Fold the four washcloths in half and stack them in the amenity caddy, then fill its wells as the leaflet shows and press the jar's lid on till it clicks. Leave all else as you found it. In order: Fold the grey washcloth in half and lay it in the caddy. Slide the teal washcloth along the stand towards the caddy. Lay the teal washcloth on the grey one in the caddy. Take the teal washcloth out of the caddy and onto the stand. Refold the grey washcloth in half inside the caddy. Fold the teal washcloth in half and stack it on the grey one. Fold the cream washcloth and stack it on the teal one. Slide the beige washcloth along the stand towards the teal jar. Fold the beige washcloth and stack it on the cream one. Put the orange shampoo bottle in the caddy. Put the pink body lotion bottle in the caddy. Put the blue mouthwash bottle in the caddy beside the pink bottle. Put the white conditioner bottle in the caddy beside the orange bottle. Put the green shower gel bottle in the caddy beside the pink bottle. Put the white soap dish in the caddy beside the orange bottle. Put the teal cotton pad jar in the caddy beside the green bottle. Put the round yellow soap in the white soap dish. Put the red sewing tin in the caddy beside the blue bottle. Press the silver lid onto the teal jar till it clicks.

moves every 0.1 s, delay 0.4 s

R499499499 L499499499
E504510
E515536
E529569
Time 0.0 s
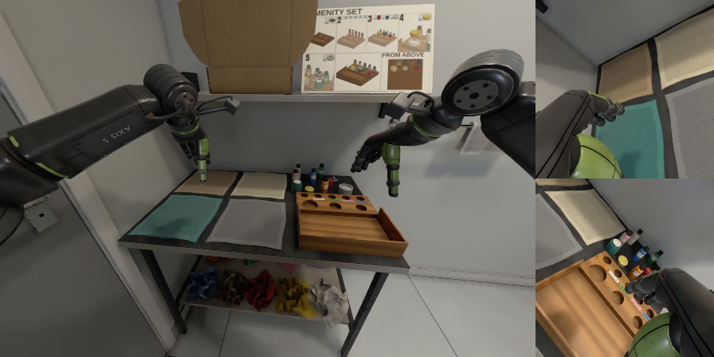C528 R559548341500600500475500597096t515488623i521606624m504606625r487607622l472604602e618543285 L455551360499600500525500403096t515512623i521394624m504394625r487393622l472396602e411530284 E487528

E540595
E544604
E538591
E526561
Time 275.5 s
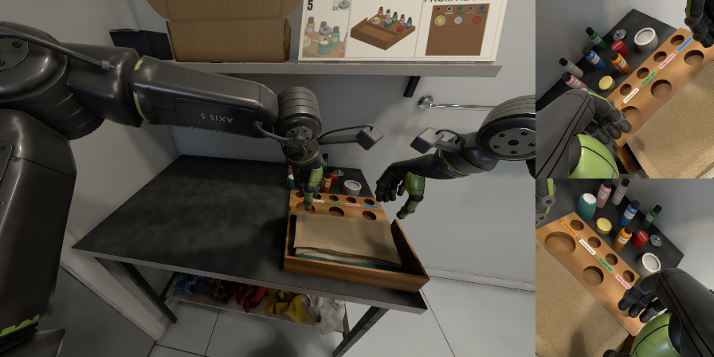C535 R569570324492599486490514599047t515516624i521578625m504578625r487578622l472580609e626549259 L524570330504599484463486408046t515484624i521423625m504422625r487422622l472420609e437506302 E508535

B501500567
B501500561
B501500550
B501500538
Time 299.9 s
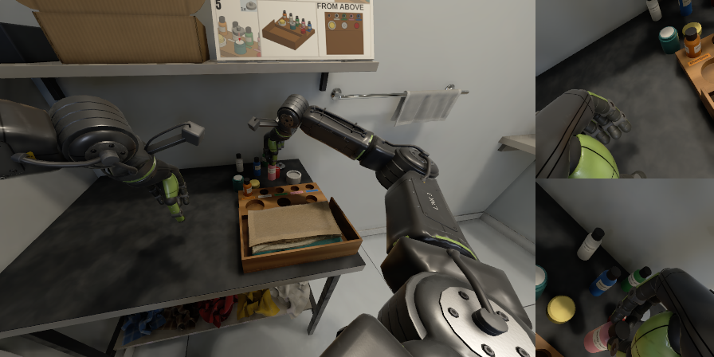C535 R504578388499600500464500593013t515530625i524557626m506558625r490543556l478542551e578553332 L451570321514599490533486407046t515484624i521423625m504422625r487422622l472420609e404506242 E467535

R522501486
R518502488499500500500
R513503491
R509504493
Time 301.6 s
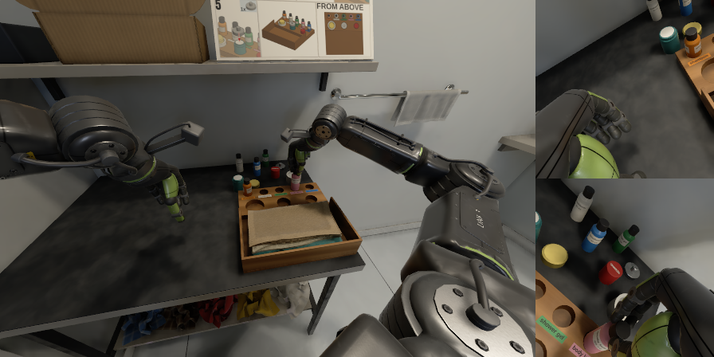C535 R522582378500600500465500594012t514530624i524557626m506559625r490543556l478542551e595554320 L450570321514599490533486407046t515484624i521423625m504422625r487422622l472420609e404506242 E467535

hold
hold
R500500499
R500503499
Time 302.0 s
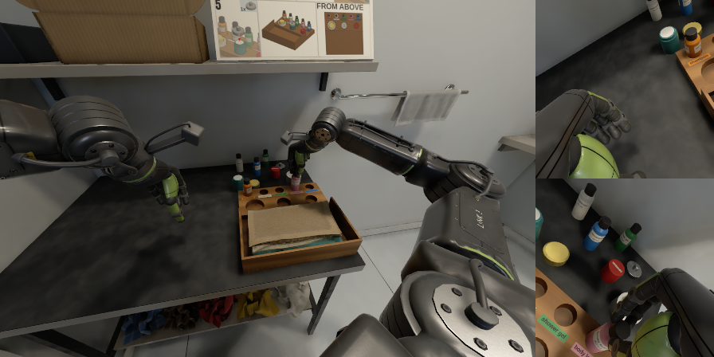C535 R522583378500600500465500594012t514530624i524557626m506559625r490543556l478542551e596555320 L450570321514599490533486407046t515484624i521423625m504422625r487422622l472420609e404506242 E467535

R500504499
R500504499
R499503499
R499502499
Rt503515496i498489496
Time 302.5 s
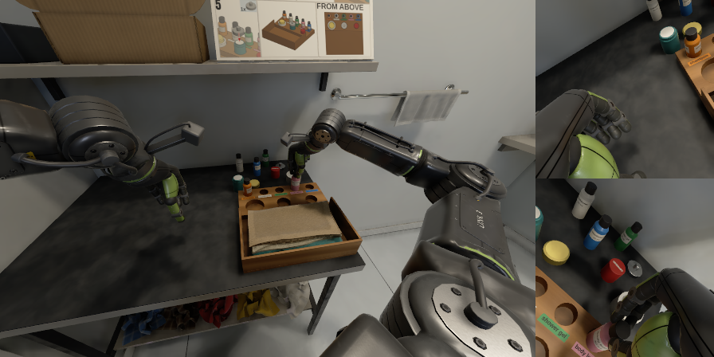C535 R522584378500600499465500594012t514530624i524557626m506559625r490543556l478542551e596555320 L450570321514599490533486407046t515484624i521423625m504422625r487422622l472420609e404506242 E467535

R500499498
hold
hold
Rt502511497i497492497m500497499
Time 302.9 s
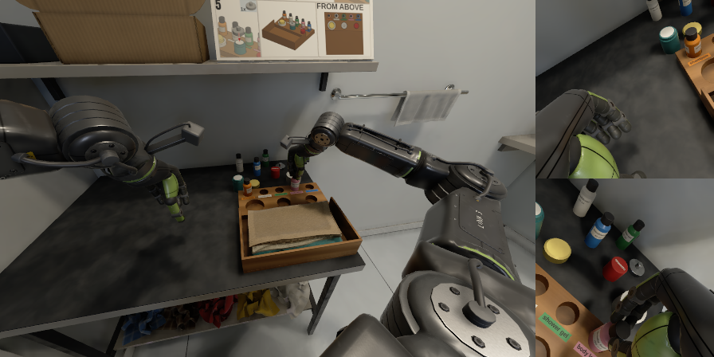C535 R522586378500600499465500594012t514530624i524557626m506559625r490543556l478542551e596555320 L450570321514599490533486407046t515484624i521423625m504422625r487422622l472420609e404506242 E467535

Rt501504499i499497499m500499499
Rt500499500i500501500m500501500
Rt500497500i501503500m500503500
Rt500495500i500505500m500505500
Rt500489500i500517500m500513500r500498504l500500503
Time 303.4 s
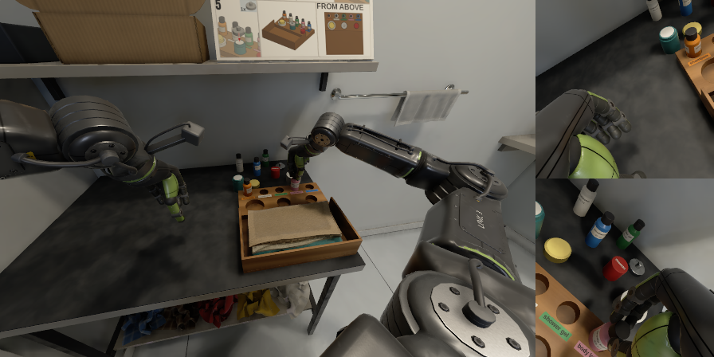C535 R522586378500600500465500594013t515530624i524557626m506559625r490543556l478542551e596555320 L450570321514599490533486407046t515484624i521423625m504422625r487422622l472420609e404506242 E467535

Rt500492500i499513500m500511500l500499503
Rt500497500r500498507l501498506
Rt500502500i499501499r500500504
Rm501500500r500500503l500500503
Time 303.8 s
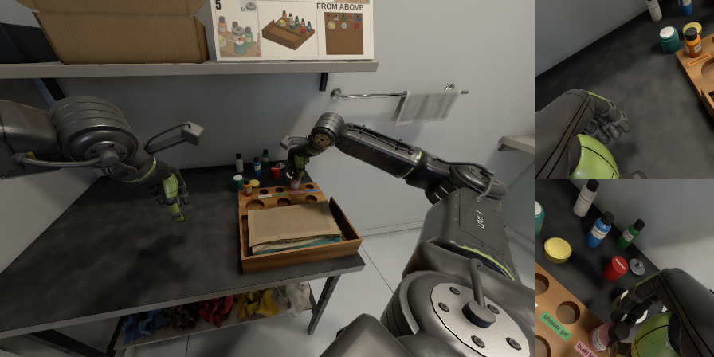C535 R522586378499600500465500594021t515526624i525561626m506563625r490543556l478542551e596555320 L450570321514599490533486407046t515484624i521423625m504422625r487422622l472420609e404506242 E467535

Rr500500502l500500502
Rr500500502l500500502
Rr500500502l501499502
Rr500500502
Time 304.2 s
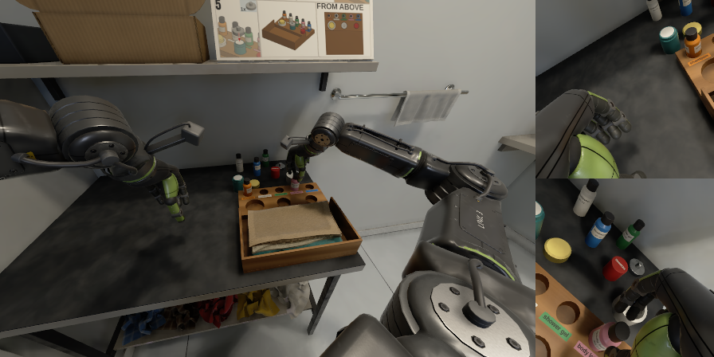C535 R522586378499600499465500594036t515521624i524572625m506572625r490541563l479540557e596555320 L450570321514599490533486407046t515484624i521423625m504422625r487422622l472420609e404506242 E467535

R500498499
R500495499r500499501
R500492499
R500488499
R499486499
R499487498
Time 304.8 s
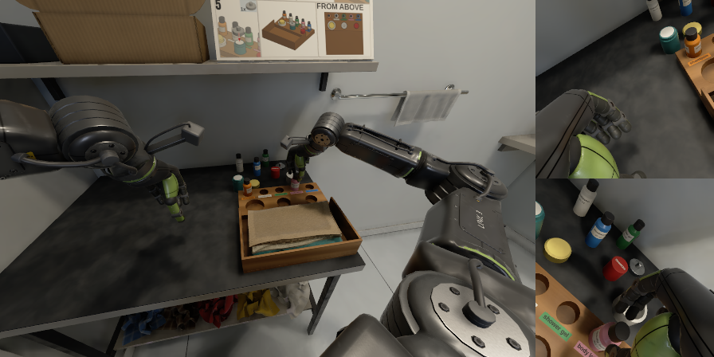C535 R522586378500600499465500594035t515522625i524572625m507572625r490541566l479539560e596555320 L450570321514599490533486407046t515484624i521423625m504422625r487422622l472420609e404506242 E467535

R499489498
R500493499
R500497499
hold
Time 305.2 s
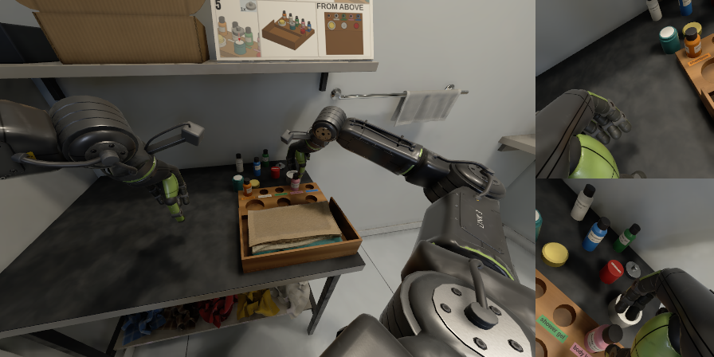C535 R522581378500600500465500594035t515522625i524572625m507572625r490540566l479539560e595554321 L450570321514599490533486407046t515484624i521423625m504422625r487422622l472420609e404506242 E467535

hold
R494499504
R487499510e488498509
R481499516e482496513
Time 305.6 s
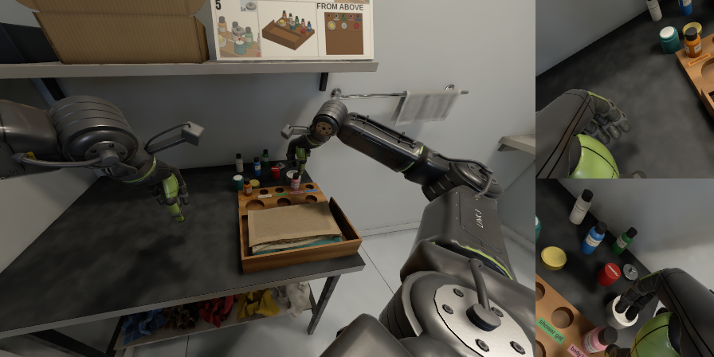C535 R522579378500600500465500594035t515522625i524572625m507572625r490540566l479539560e595554321 L450570321514599490533486407046t515484624i521423625m504422625r487422622l472420609e404506242 E467535

R476498520501501500500e478498517
R475499521
R475499521
R475499521
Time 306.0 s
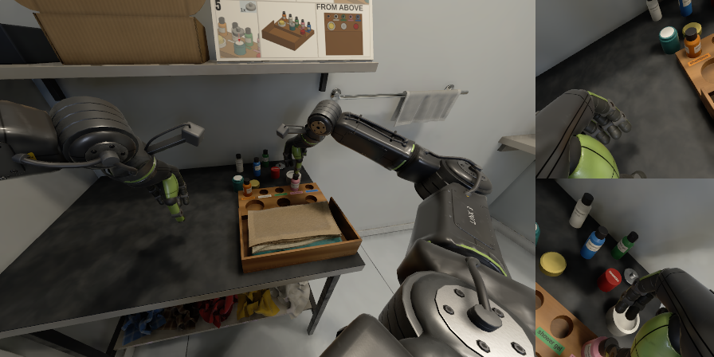C535 R517580383499600499465500594035t515522625i524572625m507572625r490540566l479539560e590554325 L450570321514599490533486407046t515484624i521423625m504422625r487422622l472420609e404506242 E467535

R475499521
R475500521
R475501521
R475501521
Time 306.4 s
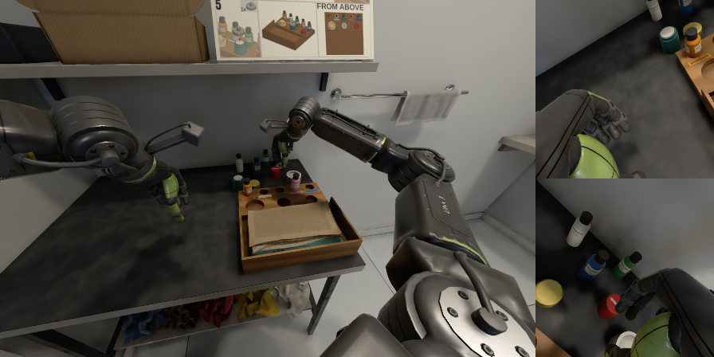C535 R506579392500600500465500594035t515522625i524572625m507572625r490540566l479539560e578553332 L450570321514599490533486407046t515484624i521423625m504422625r487422622l472420609e404506242 E467535

R475501520
R478501518
R481501516
R486501512
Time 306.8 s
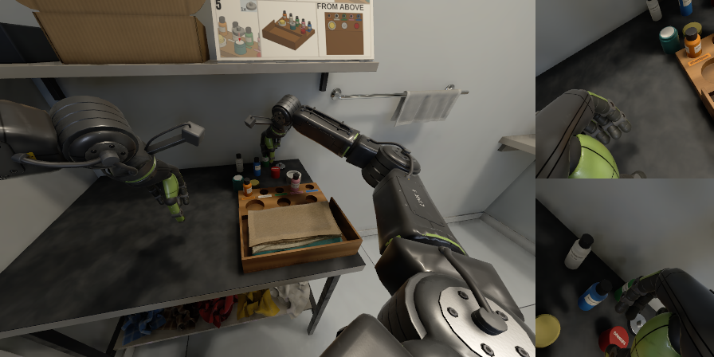C535 R495580402499600499465500594035t515522625i524572625m507572625r490540566l479539560e565553338 L451570321514599490533486407046t515484624i521423625m504422625r487422622l472420609e404506242 E467535

R490500507
R495499503
hold
hold
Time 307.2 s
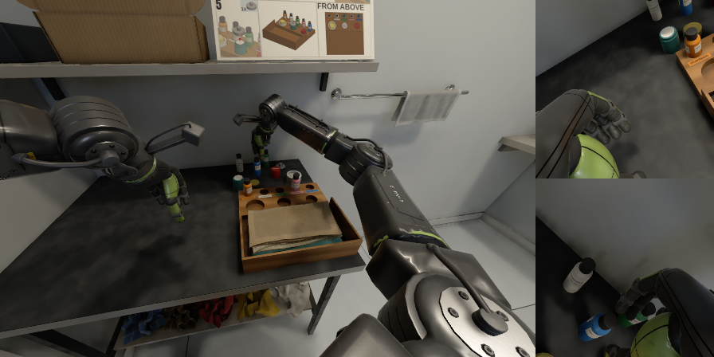C535 R487581409499600500465500594035t515522625i524572625m507572625r490540566l479539560e553553340 L451570321514599490533486407046t515484624i521423625m504422625r487422622l472420609e404506242 E467535

hold
R500501499
R499504500e501499499
R499506500501500500500
R500507499
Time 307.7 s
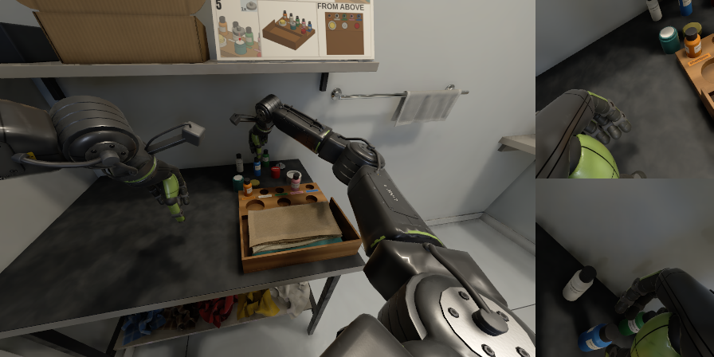C535 R486581410499600500465500594035t515522625i524572625m507572625r490540566l479539560e552553340 L451570321514599490533486407046t515484624i521423625m504422625r487422622l472420609e404506242 E467535

R500509498
R500508499
R499505499
R499502499
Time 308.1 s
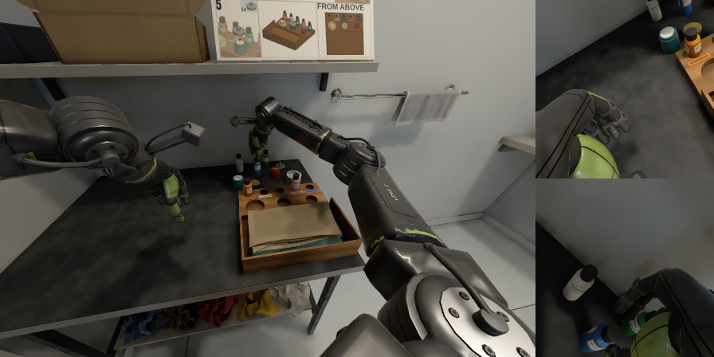C535 R485584411499600501465499594035t515522625i524572625m507572625r490540566l479539560e552554340 L451570321514599490533486407046t515484624i521423625m504422625r487422622l472420609e404506242 E467535

hold
R500499498
R500499498t500505500i500496500m500495500
hold
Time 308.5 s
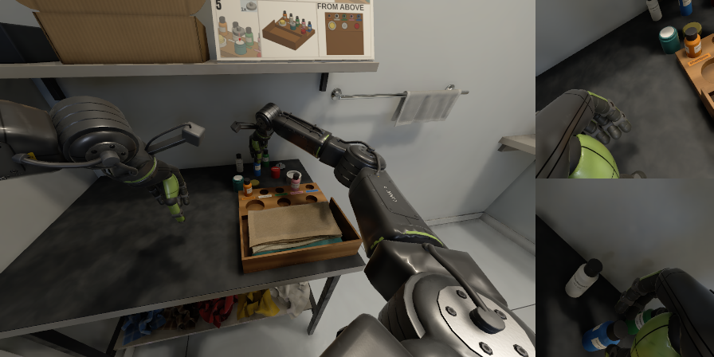C535 R485587411499600501466499594035t515522625i524572625m507572625r490540566l479539560e553555340 L451570321514599490533486407046t515484624i521423625m504422625r487422622l472420609e404506242 E467535

Rt500505500
Rt500505500i500496500m500495500
Rt500505500i500496500
Rt500505500m500495500
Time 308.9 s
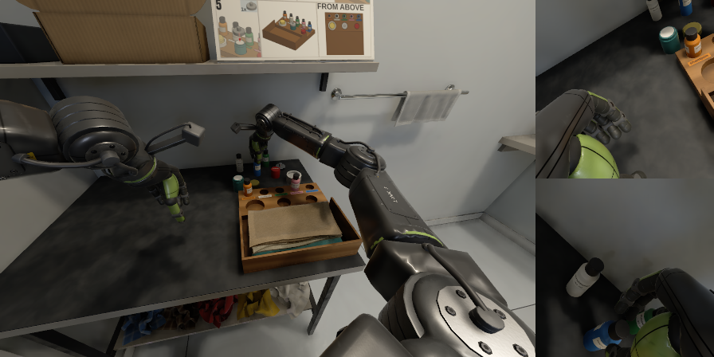C535 R485588411499600501466499594028t515525625i524569625m507568625r490540566l479539560e553555340 L451570321514599490533486407046t515484624i521423625m504422625r487422622l472420609e404506242 E467535

Rt500504500i500496500m500495500
Rt500505500i500496500m500495500
Rt500500499m499500500
Rt500500499i500496500
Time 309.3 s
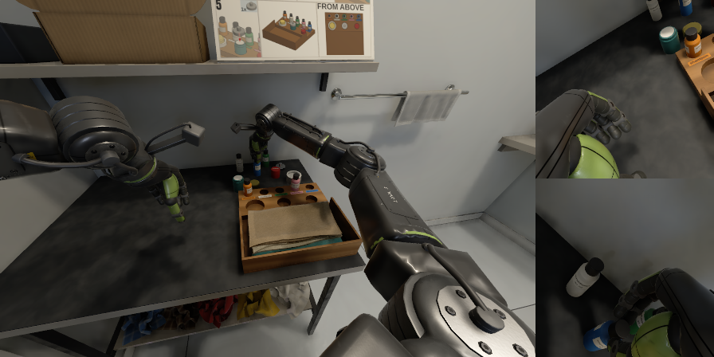C535 R485588411499600501466499594018t515531625i524565625m507564625r490540566l479539560e553555340 L451570321514599490533486407046t515484624i521423625m504422625r487422622l472420609e404506242 E467535

Rt500504499i500501500m500498499
Rt501510498i499498499m500495498r500500499l500500499
Rt501514497i499497499m500493498r500500497l500500497
Ri499495499
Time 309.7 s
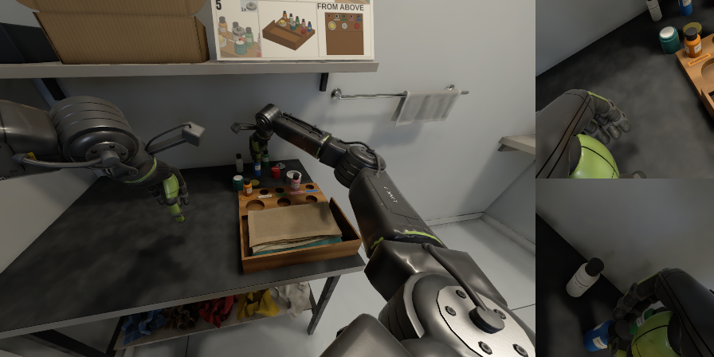C535 R485588411499600501466499594017t515530625i524561625m506562626r490540566l479539560e553555340 L451570321514599490533486407046t515484624i521423625m504422625r487422622l472420609e404506242 E467535

Rt501511497r500500497
Rr500500497l501501497
Ri499495498
Rt501511497m500493497r500500497
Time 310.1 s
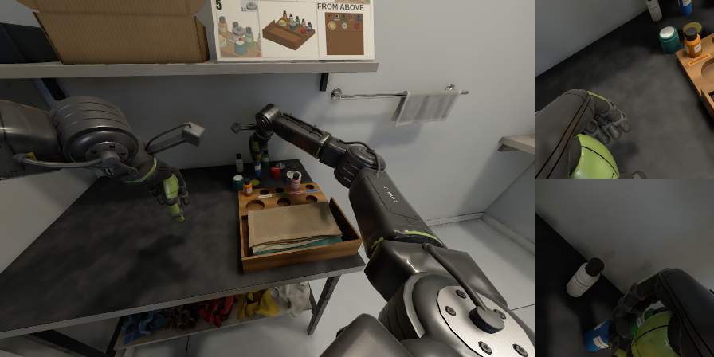C535 R485588411499600501466499594014t515533624i524562625m506562626r490540564l479539557e553555340 L451570321514599490533486407046t515484624i521423625m504422625r487422622l472420609e404506242 E467535

Rr500500497l500500498
Rt501512496l500500498
Rr500501497l500500498
R500497499t501513496i499494498l500501498
R500491499501499501500
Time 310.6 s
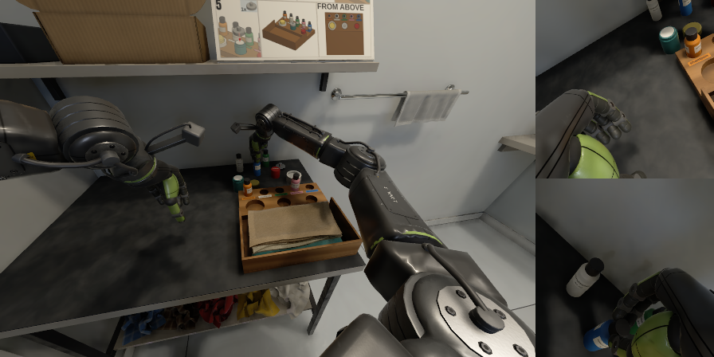C535 R485588411499600501466499594013t515533625i524562625m506561626r491540560l479540554e553555340 L451570321514599490533486407046t515484624i521423625m504422625r487422622l472420609e404506242 E467535

R501484497501499502500m499492497r499501499
R504482492l500501499
R508482487
R514485479t501514496r500502499
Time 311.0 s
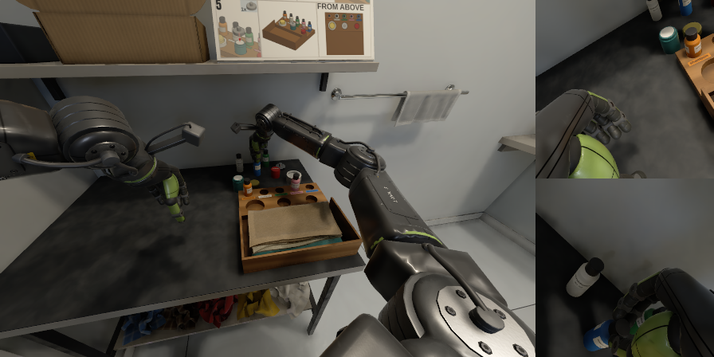C535 R486587411499600501465499594013t515533624i524561625m506561625r491541557l479540552e553555340 L451570321514599490533486407046t515484624i521423625m504422625r487422622l472420609e404506242 E467535

R518489473
R520493474t501515495
R520494478
R522496483
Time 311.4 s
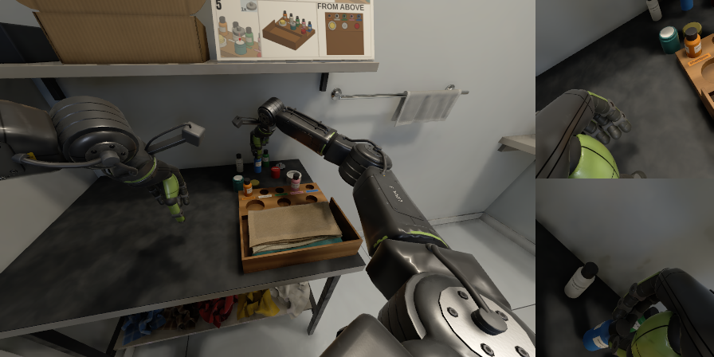C535 R488581407497600502465497594013t515533624i524561625m506561625r490541556l478542551e559553339 L451570320514599490533486407046t515484624i521423625m504422625r487422622l472420609e404506242 E467535

R526496486
R529497489
R531497491e528498485
R530498493
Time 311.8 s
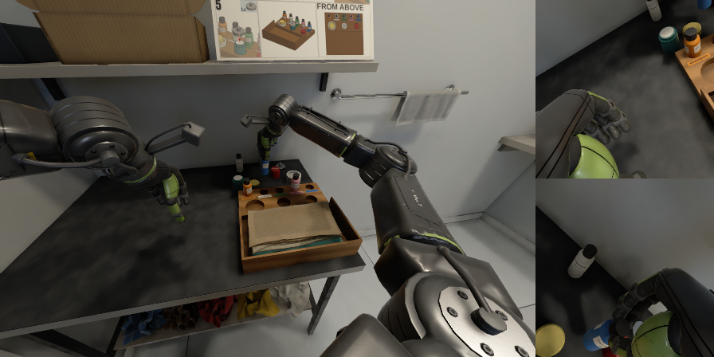C535 R497578397497600502465497594013t515533624i524561625m506561625r490543556l478542551e571554335 L451570321514599490533486406046t515484624i521423625m504422625r487422622l472420609e404506242 E467535

R530498493
R530498495t500514496i499493498m500492496
R531498496
R530498495
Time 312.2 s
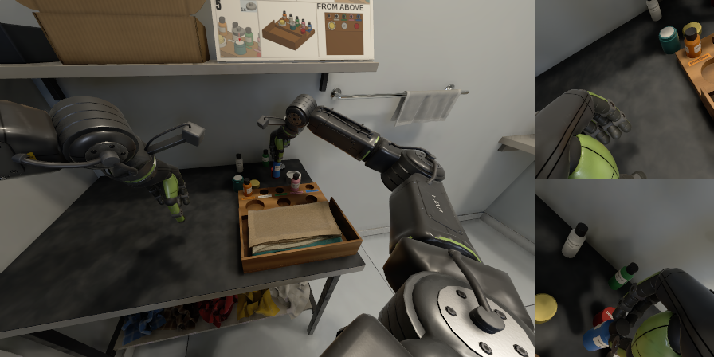C535 R510578393498600502465497594013t515533624i524562625m506561625r490543556l478542551e582553330 L451570321514599490533486407046t515484624i521423625m504422625r487422622l472420609e404506242 E467535

R527498491
R525499487
R524500483
R519502481
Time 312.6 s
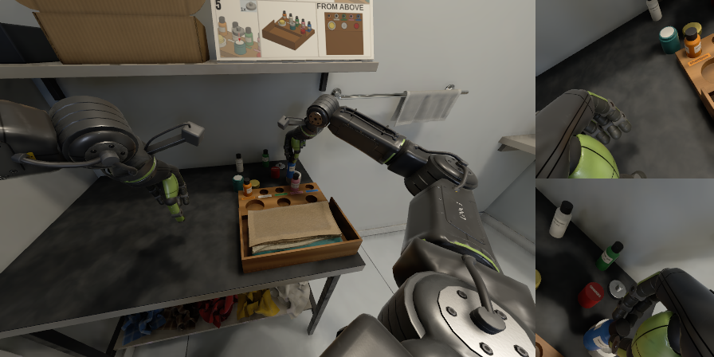C535 R523578392498600502465498594013t515533625i524561625m506561625r490543556l478542551e592554323 L450570321514599490533486407046t515484624i521423625m504422625r487422622l472420609e404506242 E467535

R513503481
R507503485
R503503489
R501502494
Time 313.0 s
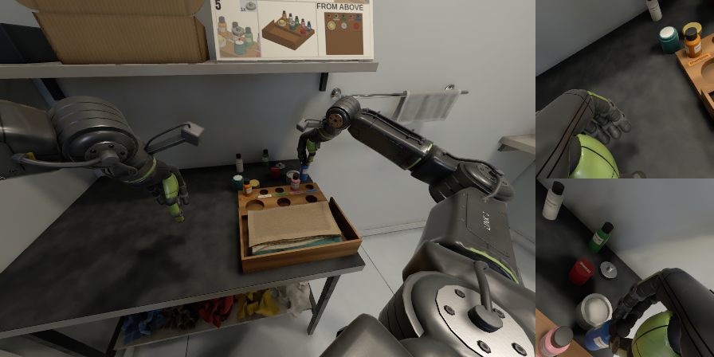C535 R534578386498600502465497594013t514533625i524561625m506561625r490543556l478542551e600554315 L450570321514599490533486407046t515484624i521423625m504422625r487422622l472420609e404506242 E467535

hold
hold
hold
R499500498
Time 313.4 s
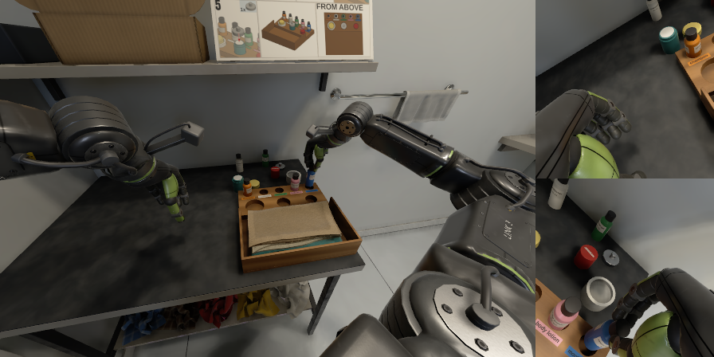C535 R537580381498600502465498594013t514533625i524561625m506561625r490543556l478542551e604554311 L450570321514599490533486407046t515484624i521423625m504422625r487422622l472420609e404506242 E467535

R499501496
R499501497
R500500498
R500502499
R500503499
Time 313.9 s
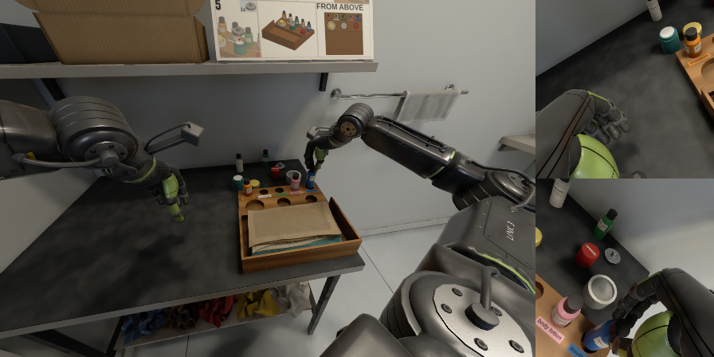C535 R537581380498600501465498594013t514533625i524561625m506561625r490543556l478542551e604554311 L450570321514599490533486407046t515484624i521423625m504422625r487422622l472420609e404506242 E467535

R500503499
hold
R499500499
hold
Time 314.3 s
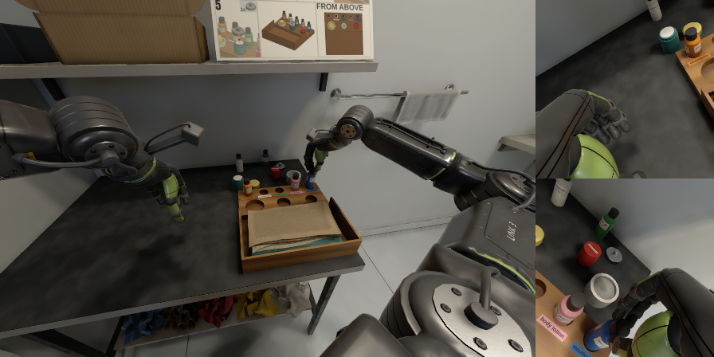C535 R537582380498600501465498594013t514533625i524561625m506561625r490543556l478542551e604554311 L450570321514599490533486407046t515484624i521423625m504422625r487422622l472420609e404506242 E467535

hold
hold
R500501499
R500503499
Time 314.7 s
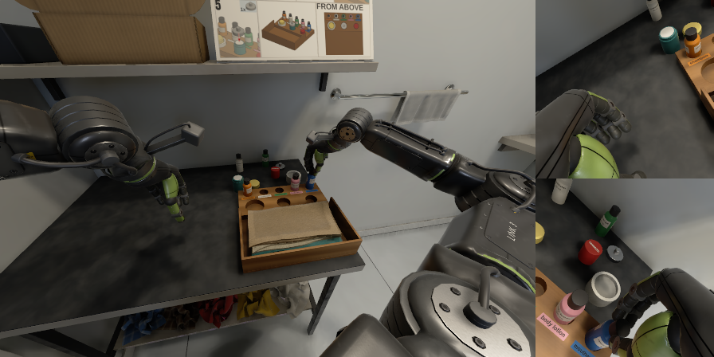C535 R537583380498600501465498594013t514533625i524561625m506561625r490543556l478542551e604554311 L450570321514599490533486407046t515484624i521423625m504422625r487422622l472420609e404506242 E467535

R500504499
R500504498
R499503498
R499502499
hold
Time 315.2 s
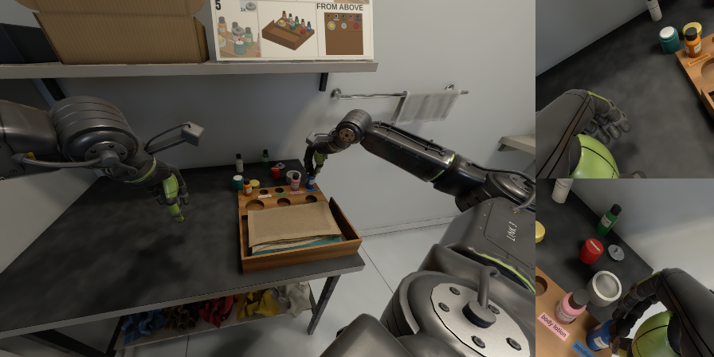C535 R537584380498600501465498594013t514533625i524561625m506561625r490543556l478542551e605554310 L450570321514599490533486407046t515484624i521423625m504422625r487422622l472420609e404506242 E467535

hold
hold
Rt501508498i499497499m500496498
Rt500501500i500499500m500499500
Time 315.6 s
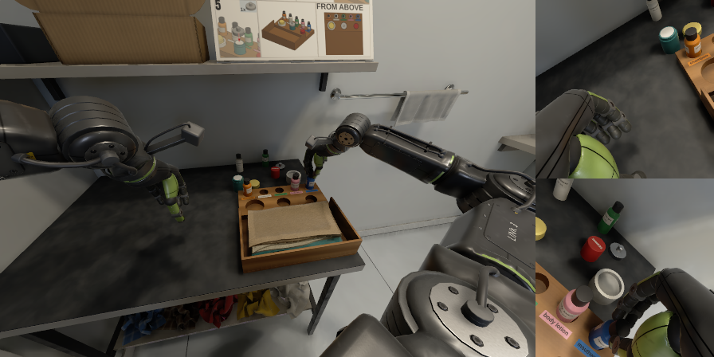C535 R536586380498600501465498594013t514533625i524561625m506561625r490543556l478542551e605554310 L450570321514599490533486407046t515484624i521423625m504422625r487422622l472420609e404506242 E467535

Rt500498500i500502500m500502500
Rt500496500i500504500m500504500
Rt500489500i500511500m500511500r500499502l500499501
Rt500489499i500512500m500511500r500497503l500498505
Rt500493499i500507500m500507500r500498506l500499504
Ri500501500m500501500r500499504l501498504
Rt501501500r500500503l501499504
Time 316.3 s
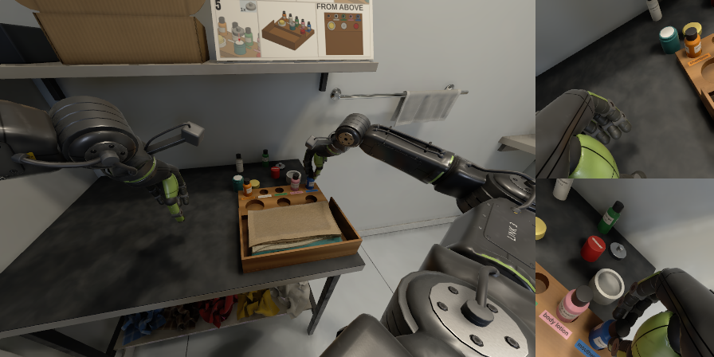C535 R536586380498600501465498594023t514528625i524566625m506566625r490543556l478542551e605554310 L450570321514599490533486407046t515484624i521423625m504422625r487422622l472420609e404506242 E467535

Rr500500502l501499504
Rr500500502
Rr500500502
Rr500500502l500500501
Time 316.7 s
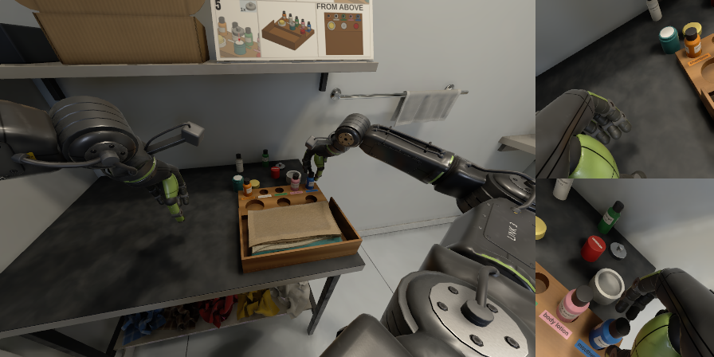C535 R536586380498600501465498594036t514521624i524572625m506572625r490541561l479539556e605554310 L450570321514599490533486407046t515484624i521423625m504422625r487422622l472420609e404506242 E467535

Rr500500502
R500497499r500500502
R500494499
R499490499
R499487499
R499486499
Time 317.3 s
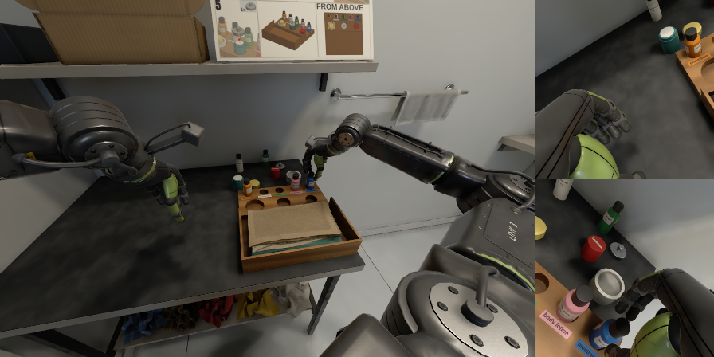C535 R537586380498600501465498594035t515522624i524572625m506572625r490540565l479539559e605554310 L450570321514599490533486407046t515484624i521423625m504422625r487422622l472420609e404506242 E467535

R500487499
R500491499
R499495499
hold
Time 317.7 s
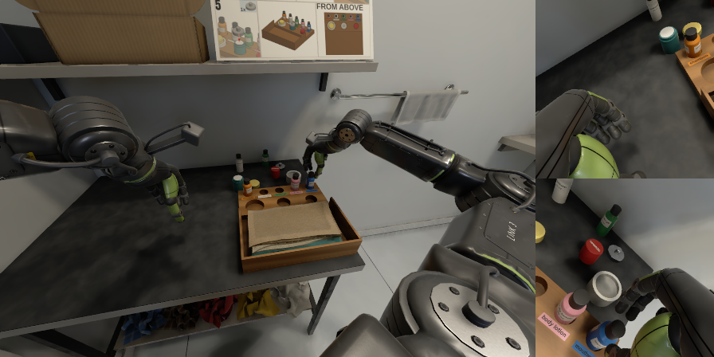C535 R537582380498600501465498594035t515522624i524572625m506572625r490540566l479539559e604554311 L450570321514599490533486407046t515484624i521423625m504422625r487422622l472420609e404506242 E467535

hold
hold
R493498504
R485498511
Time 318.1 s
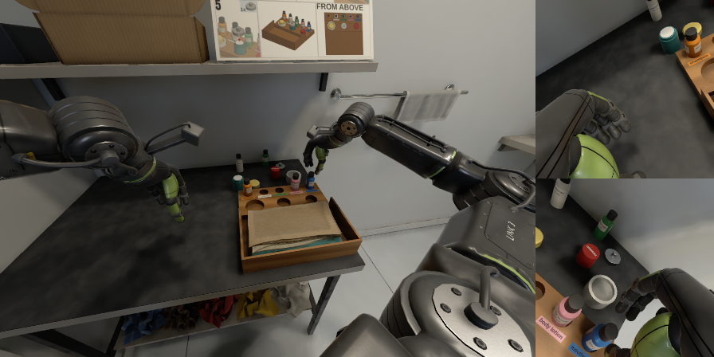C535 R536580380498600501465498594035t515522624i524572625m506572625r490540566l479539559e604554312 L450570321514599490533486407046t515484624i521423625m504422625r487422622l472420609e404506242 E467535

R476498517
R470499520
R467498520e472499526 Le501500501
R467498519e471496523
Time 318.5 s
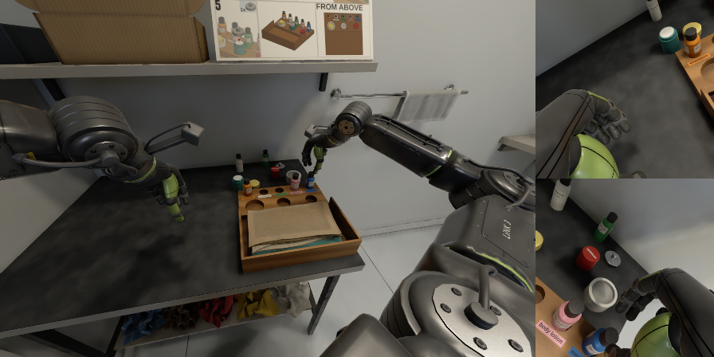C535 R533579383498600502465498594035t515522624i524572625m506572625r490540566l479539559e601554315 L450570321514599490533486407046t515484624i521423625m504422625r487422622l472420609e403506242 E467535

R467498519e470497522
R467499518e469500521
R466499517
R466499515501501500500
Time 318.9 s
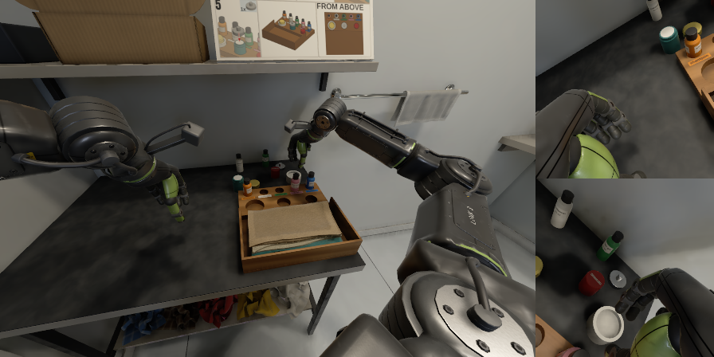C535 R520579391498600501465498594035t515522624i524572625m506572625r490540566l479539559e589554325 L450570321514599490533486407046t515484624i521423625m504422625r487422622l472420609e404506242 E467535

R465499514502501500500
R464499513502500500500
R464500512502500500500
R464500512502500500500
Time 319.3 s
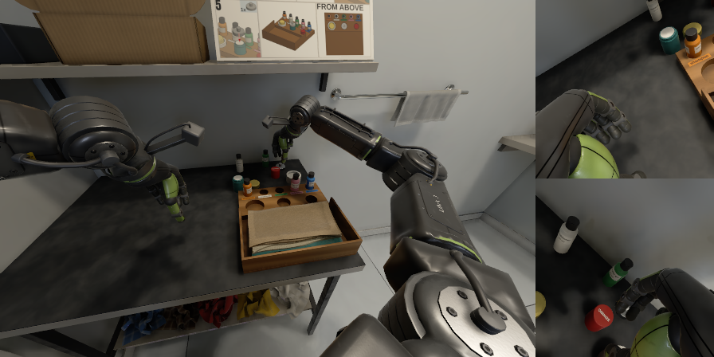C535 R506579399498600501465498594035t515522624i524572625m506572625r490540566l479539559e575554334 L450570321514599490533486407046t515484624i521423625m504422625r487422622l472420609e404506242 E467535

R464500513502500501500
R465500515502500501500
R466501516502500500500
R467501516502500500500
